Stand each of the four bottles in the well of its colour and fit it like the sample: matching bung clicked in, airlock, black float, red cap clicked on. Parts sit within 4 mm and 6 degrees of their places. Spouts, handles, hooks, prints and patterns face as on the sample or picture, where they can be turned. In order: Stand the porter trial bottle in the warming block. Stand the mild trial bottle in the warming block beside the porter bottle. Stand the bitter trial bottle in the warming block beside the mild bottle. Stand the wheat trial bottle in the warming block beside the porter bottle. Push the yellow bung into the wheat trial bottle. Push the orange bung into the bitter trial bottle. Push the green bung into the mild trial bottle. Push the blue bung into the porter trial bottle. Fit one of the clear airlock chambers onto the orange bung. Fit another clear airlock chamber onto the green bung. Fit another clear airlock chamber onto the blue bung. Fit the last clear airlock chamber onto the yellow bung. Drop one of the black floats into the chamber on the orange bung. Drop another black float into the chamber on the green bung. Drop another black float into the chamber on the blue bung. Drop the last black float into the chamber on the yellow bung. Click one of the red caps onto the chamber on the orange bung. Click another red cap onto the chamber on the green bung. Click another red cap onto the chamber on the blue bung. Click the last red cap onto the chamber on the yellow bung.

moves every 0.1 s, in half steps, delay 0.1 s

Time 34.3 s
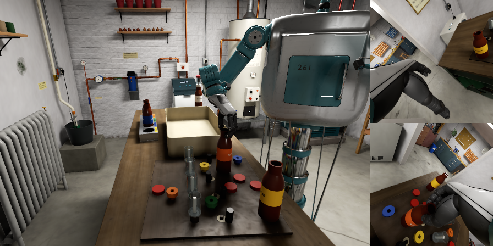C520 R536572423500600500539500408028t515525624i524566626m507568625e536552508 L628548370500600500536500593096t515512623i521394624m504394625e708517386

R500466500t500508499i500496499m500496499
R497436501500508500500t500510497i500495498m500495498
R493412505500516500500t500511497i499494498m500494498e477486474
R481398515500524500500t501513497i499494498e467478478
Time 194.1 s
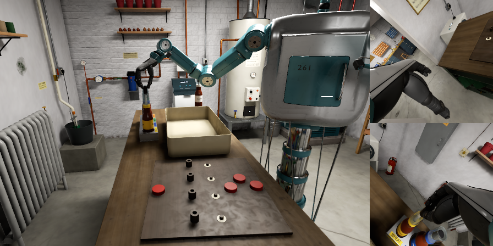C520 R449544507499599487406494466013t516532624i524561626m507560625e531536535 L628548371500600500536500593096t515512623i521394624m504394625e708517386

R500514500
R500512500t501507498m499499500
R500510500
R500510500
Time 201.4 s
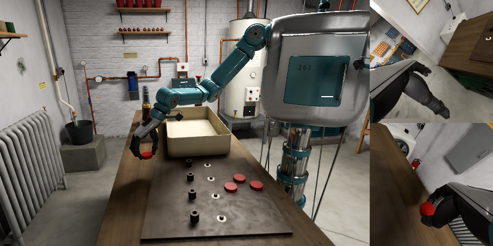C520 R462591424500600500414500449035t515521624i524571625m506571625e528547494 L628548370500600500536500593096t515512623i521394624m504394625e708517386

R454462594500518500500
R454462594500518500500
R455460596502518501500
R455460596502518501500
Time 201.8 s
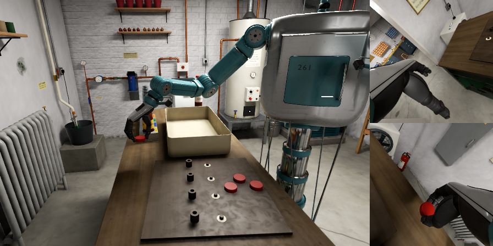C520 R452582444500600499408500461035t515521624i524571625m506571625e525543506 L628548370500600500536500593096t515512623i521394624m504394625e708517386

R455462596500520500500
R454462594500520500500
R456462594501520498500
R456462594503520499500
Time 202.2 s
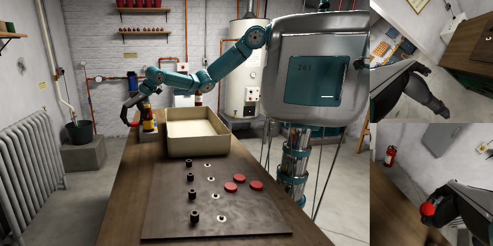C520 R443574464500600499404500474035t515521624i524571625m506571625e523539515 L628548370500600500536500593096t515512623i521394624m504394625e708517386

R456460594502520501500
R460462596500520500500
R461460597500520500500
R465460599502520501500
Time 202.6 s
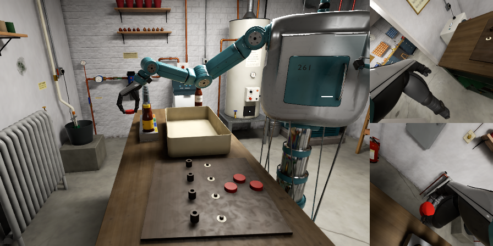C520 R433566484500600499401500488035t515521624i524571625m506571625e520534520 L628548370500600500536500593096t515512623i521394624m504394625e708517386

R468460601502520501500
R473460601502518501500
R477460601502518501500
R484460602502518501500
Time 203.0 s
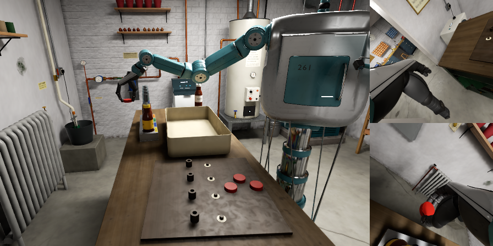C520 R426557505500600499400500502035t515521624i524571625m506571625e518528524 L628548370500600500536500593096t515512623i521394624m504394625e708517386

R492462604500520500500
R500462605500518500500
R510462603503518499500
R520462602503516499500
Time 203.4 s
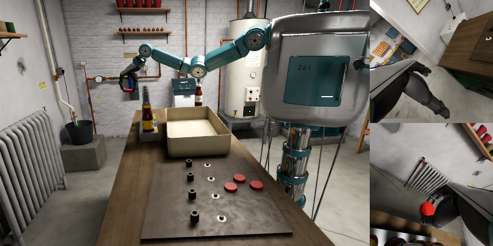C520 R424549527500600499401500515035t515521624i524571625m506571625e517523529 L628548370500600500536500593096t515512623i521394624m504394625e708517386

R529466602502516501500e513490534
R535470603502516501500
R538474602503516499500
R537482597501514498500
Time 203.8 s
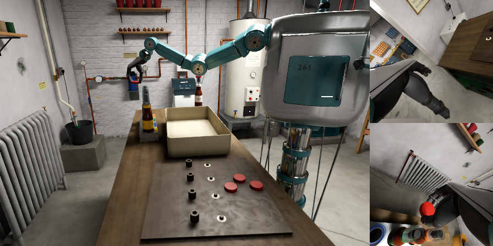C520 R430542548500600499404500527035t515521624i524571625m506571625e519521535 L628548370500600500536500593096t515512623i521394624m504394625e708517386

R533498586501510498500
R522518557502506501500
R511532526
R503526506
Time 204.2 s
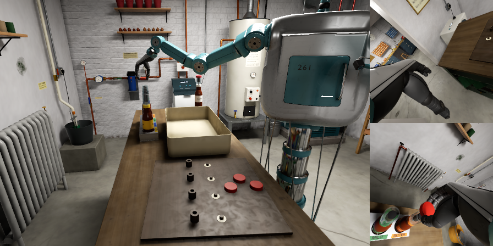C520 R436541566500600499406500534035t515521624i524571625m506571625e522520540 L628548371500600500536500593096t515512623i521394624m504394625e708517386

R500512500
hold
hold
R500500500
hold
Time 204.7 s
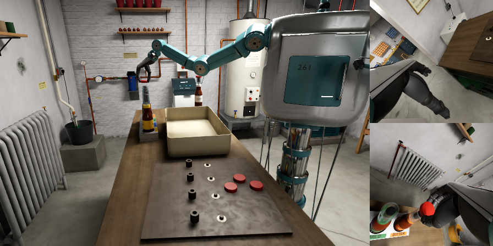C520 R436544567500600500406500534035t515521624i524571625m506571625e523522540 L628548370500600500536500593096t515512623i521394624m504394625e708517386

hold
R500516500505500496500t503527492i498486497m499487496
R503528499506500494500t503528491
R501528498505500496500t503529491m500486495
R500520500i498485496
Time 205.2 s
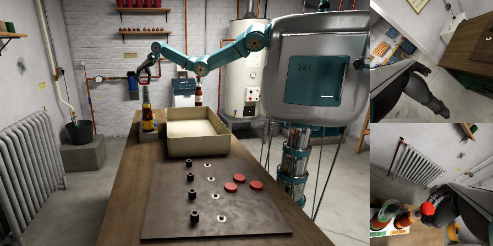C520 R437548567503600503406501534034t516522624i524572625m505571625e524523540 L628548370500600500536500593096t515512623i521394624m504394625e708517386

R500518500m500486495
R502522501
R500524500
R500526500
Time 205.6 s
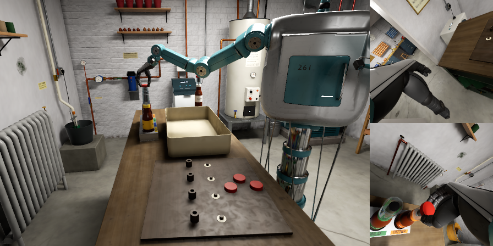C520 R437551567502600503406501534034t516522624i524571625m506571625e524524539 L628548370500600500536500593096t515512623i521394624m504394625e708517386

R502528501
hold
hold
R501510503t501514497i499493499m500493498
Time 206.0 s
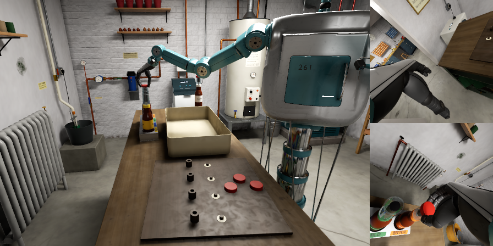C520 R436552566501600504406500534033t515522624i524570625m505570624e525525539 L628548370500600500536500593096t515512623i521394624m504394625e708517386

R502498501t500501500i500500501m500500501
R500496500t500499500i500501500m500501500
Rt500499500i500501500m500501500
R500496500t500499499i500502499m500502499
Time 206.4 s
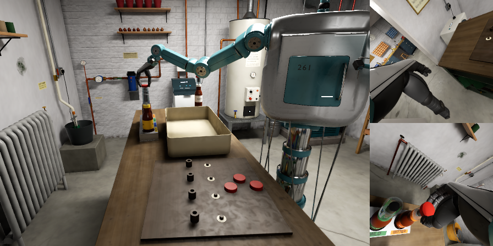C520 R437551567503600503406501534038t515519624i524572626m505572625e524525539 L628548371500600500536500593096t515512623i521394624m504394625e708517386

R500492500t500498500i500502500m500502500
R500478500496500503500t500495500i500506500m500506500
R500468500493500505500t500496500m501505500
R502474501t500498500i499503500m501503500
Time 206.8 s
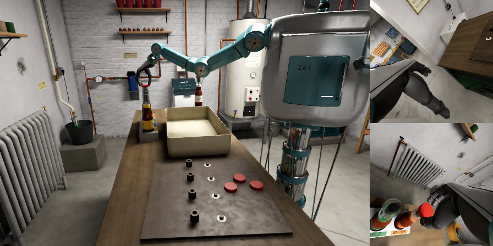C520 R437548567501600501406501534045t515516624i524577625m505576625e524524539 L628548370500600500536500593096t515512623i521394624m504394625e708517386

hold
hold
Rt500504500i500497500m500498500
Rt500509500i500492500m500492500
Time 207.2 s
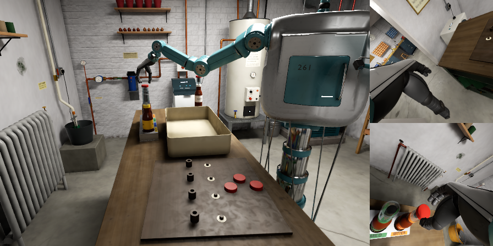C520 R437546567500600500406500534048t515515624i523578625m506578625e524523540 L628548370500600500536500593096t515512623i521394624m504394625e708517386

Rt500512500i500488500m500489500
Rt500511500i500488500m500489500
Rt500501500i500499500m500499500
Rt500506499i500497499m500497499
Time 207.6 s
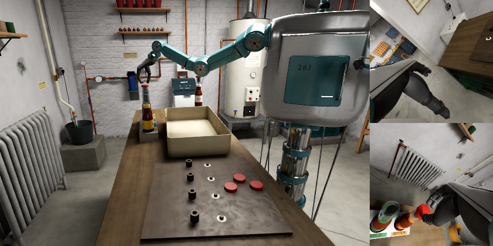C520 R437546567500600500406500534024t515527624i524566625m506566625e524523540 L628548370500600500536500593096t515512623i521394624m504394625e708517386

Rt500500501i500497500m500498500
Rt500503500m500496500
Rt500502501m500497501
Rt501511497i499496499m500496499
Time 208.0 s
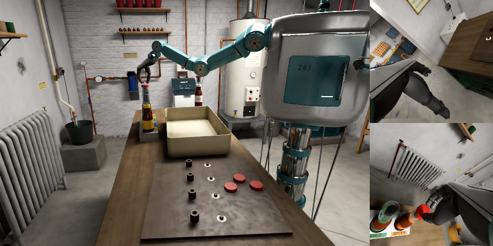C520 R437546567500600500406500534020t515529624i524563625m506564625e524523540 L628548370500600500536500593096t515512623i521394624m504394625e708517386

Rt500501500i500499500m500499500
Rt500499500
R500502500m500500501
R500508500
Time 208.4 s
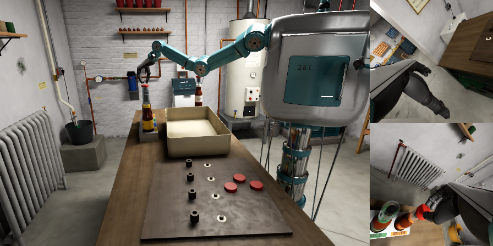C520 R437546567500600500406500534015t515532624i523562625m506563625e524523540 L628548370500600500536500593096t515512623i521394624m504394625e708517386

R500514500
R500518500
R498518499
R500522500
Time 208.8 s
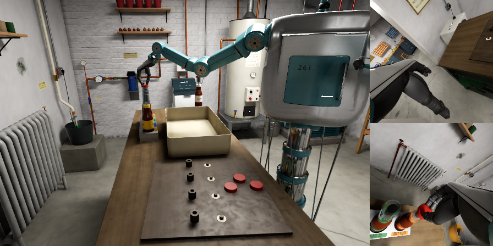C520 R437548567500600500406500534016t515531624i523562625m506562625e524524539 L628548370500600500536500593096t515512623i521394624m504394625e708517386

R500528500m500501500
R501536503
R501542503
Ri501501500
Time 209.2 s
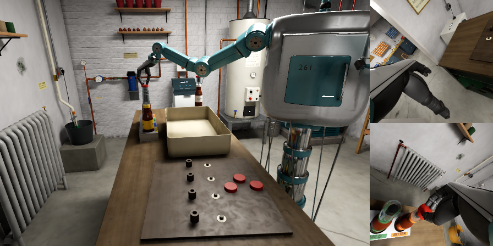C520 R437548566499600500406499534016t515531624i523562625m506562625e524524539 L629548370500600500536500593096t515512623i521394624m504394625e708517386

R500544504i501500500
Rt501504499i500498499m500498499
Rt501509498i499495499m500495498
Rt502513496i499493498m500493497
R500530504t503516496i499492498m500494498
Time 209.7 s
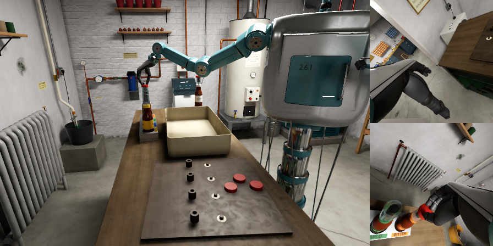C520 R437548566499600500406499533013t514532623i523561625m506559624e524524539 L629549370500600500536500593096t515512623i521394624m504394625e708517386

R499508506t503515496
R494490506t503510498i500498500m500499500
R498478504t501500500i500503501m500502501
R505464496t500496501i500504501m500504501
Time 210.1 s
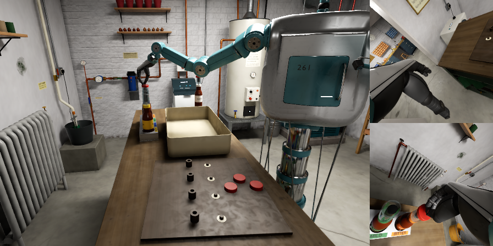C520 R436548567501600500406501534000t516544620i523555623m506555622e524523539 L627548371500600500536500593096t515512623i521394624m504394625e708517386

R506454492501496503500t499485503i501513502m500513503
R513454475500492500500t499474504i501521502m500521503
R527458449500486500500t500473503i501522501m500522502e514514508
R542472425500480500500i500514500m500514500
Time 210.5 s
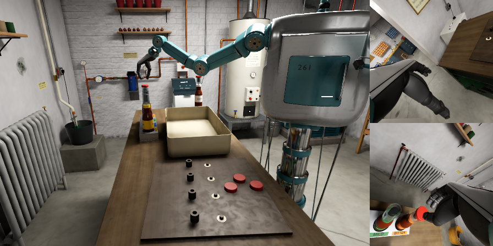C520 R439539563500600500405500530031t515525624i524572626m506572626e523522540 L628548371500600500536500593096t515512623i521394624m504394625e708517386

R552492412500476500500t500491500
R555514407498474499500
R554526404499474497500
R554532404499472497500
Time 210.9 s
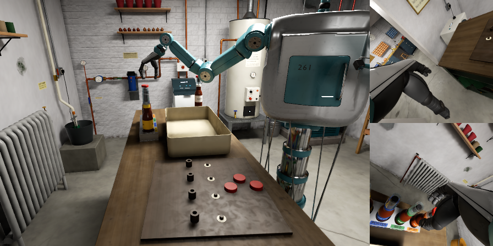C520 R449538545499600501401499514054t515512625i524581625m506581625e530531540 L628548370500600500536500593096t515512623i521394624m504394625e708517386

R553534406498472499500
R553534406496470498500
R553532406496470498500
R553534406498468499500
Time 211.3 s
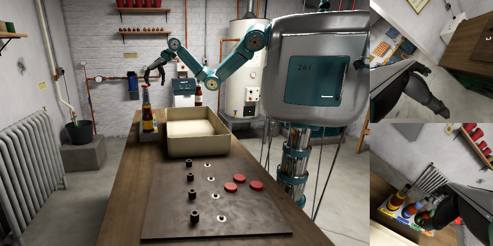C520 R461544525500600501400500493055t515512625i524581625m506581625e538541536 L628548370500600500536500593096t515512623i521394624m504394625e708517386

R553534406498468499500
R553534406499468497500
R553534406499468497500
R553534406498466499500
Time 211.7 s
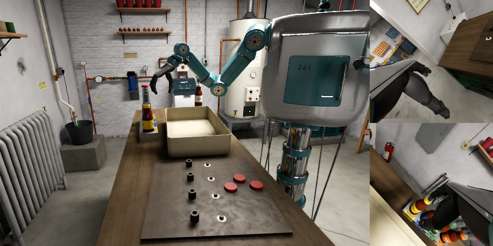C520 R472551506500600501404500471055t515512625i524581625m506581625e545549533 L628548370500600500536500593096t515512623i521394624m504394625e708517386

R554532409498466499500
R554532409498466499500
R552532408498466499500
R552532408498466499500
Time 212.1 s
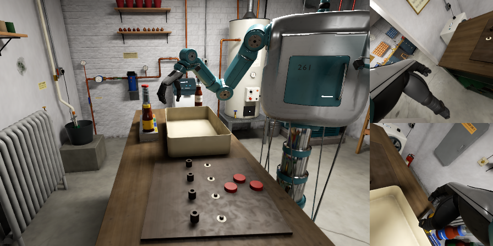C520 R484558487500600501414500448055t515512625i524581625m506581625e551553529 L628548370500600500536500593096t515512623i521394624m504394625e708517386

R552532408498466499500
R552532408500466500500
R552532408500468500500
R554532409498468499500
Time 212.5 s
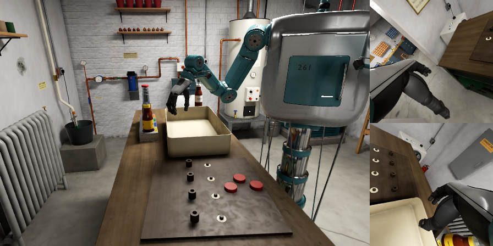C520 R495565467500600501430501429055t515512625i524581625m506581625e554556526 L628548370500600500536500593096t515512623i521394624m504394625e708517386

R554532409498468499500
R552532408498468499500
R552532408498468499500
R552530408498468499500
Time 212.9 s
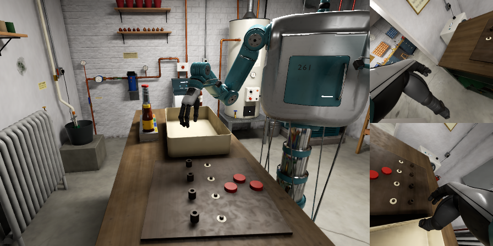C520 R506572448500600500448500415055t515512625i524581625m506581625e554558520 L628548371500600500536500593096t515512623i521394624m504394625e708517386

R552530408500470500500
R551532409500470500500
R554532409498470499500
R554532409498472499500
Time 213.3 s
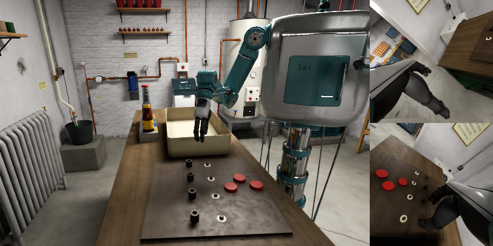C520 R517578429500600501468501405055t515512625i524581625m506581625e552560511 L628548370500600500536500593096t515512623i521394624m504394625e708517386

R552532408498474499500
R551534409498474499500
R553538410498476499500e510504435
R550542416499478502500e515502438
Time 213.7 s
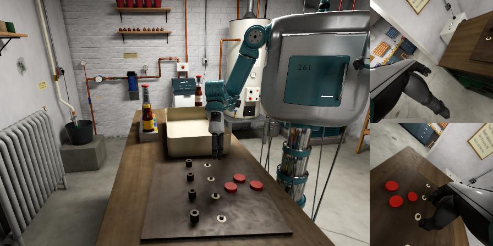C520 R529585409500600501487501401055t515512625i524581625m506581625e551561498 L628548370500600500536500593096t515512623i521394624m504394625e708517386

R544548422499480502500e514500444
R530550444498484499500e512500461
R518548471498492499500
R506536492
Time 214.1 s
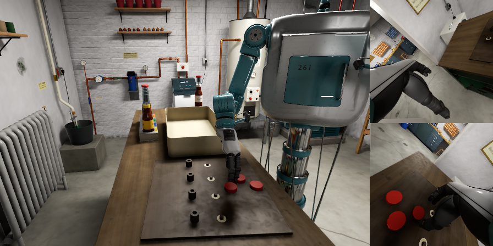C520 R537595395500600501500501400055t515512625i524581625m506581625e554561487 L628548370500600500536500593096t515512623i521394624m504394625e708517386

R500520500
hold
R500502500
R500500500
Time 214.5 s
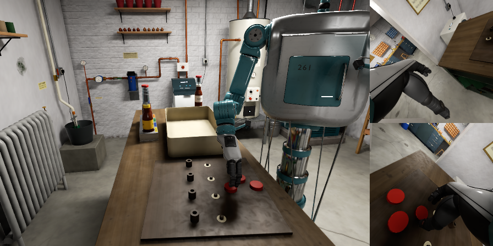C520 R537599395500600500500500400055t515512625i524581625m506581625e555561486 L628548370500600500536500593096t515512623i521394624m504394625e708517386

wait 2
R499518502t500501500
R499536502t500507500i500497500m500497500
R502540501t500503500i500498500m500498500
R502534501t500505500i500497500m500497500
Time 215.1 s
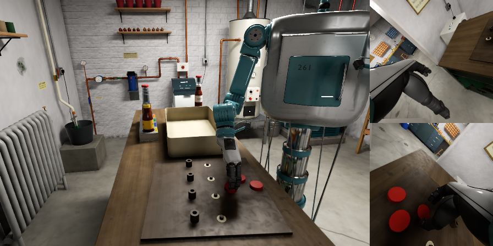C520 R537603395500600500500500400052t515514625i524581625m506581625e556562487 L628548370500600500536500593096t515512623i521394624m504394625e708517386

R500522500t501512498i500493499m500493499
Rt500502500i500498500m500498500
Rt500497500
Rt499500500i500499500m500499500
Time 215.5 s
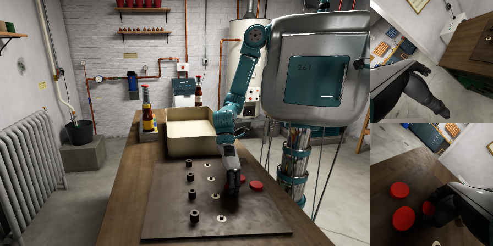C520 R537608395500600500500500400039t516522624i524576625m506576625e556562487 L628548370500600500536500593096t515512623i521394624m504394625e708517386

Rt500511498i500494499m500494499
Rt501520496i499490499m500490498
Rt502521495i499490498m500490497
R500498500t502520495i499489498m500489497
